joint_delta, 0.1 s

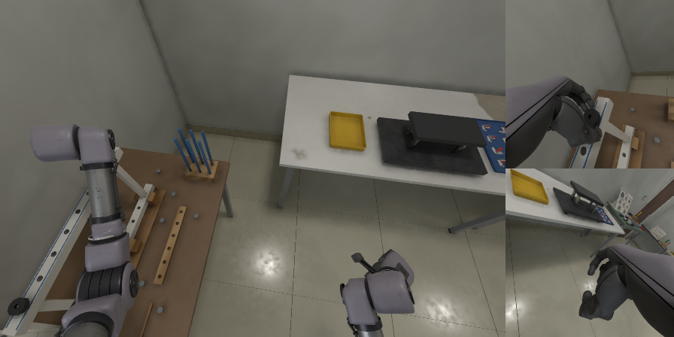R joints -29 5 131 -30 -86 66, 262 -379 205, 0 0 -100, 42 -91 0, 17, tips 15 24 109, 23 69 110, 5 44 74, -11 40 66, -27 37 60. L joints 38 10 84 -8 -89 27, 639 395 363, 1 -2 -100, -84 -54 0, 41, tips 15 -19 124, 23 -75 125, 5 -75 125, -11 -40 65, -27 -37 59. Torso joints 546. Base. Head -6 60. Camera 226 -8 923, 50 -6 -87, -11 -99 0

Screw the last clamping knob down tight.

R500500500501500500501t500500500i500499500m500500500r500500500l500500500 L550443386307454738501t500500500i500500500m500500500r500500500l500500500
